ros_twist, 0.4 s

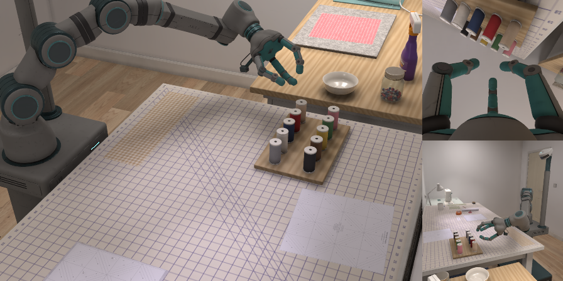R 682 448 156, 79 -46 -40, 50 87 -1, 48, tips 0 -43 179, 25 15 179, -25 15 179. Camera 1133 -1089 1018, -35 74 -57, 91 41 -3

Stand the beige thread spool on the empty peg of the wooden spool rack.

twist: {linear: {x: -0.082, y: 0.001, z: 0.045}, angular: {x: -0.01, y: 0.01, z: 0.00}}
gripper: {position: 0.048}
thumb: {thumb_x: 0.000, thumb_y: 0.000, thumb_z: 0.000}
index: {index_x: 0.000, index_y: 0.000, index_z: 0.000}
middle: {middle_x: 0.000, middle_y: 0.000, middle_z: 0.000}
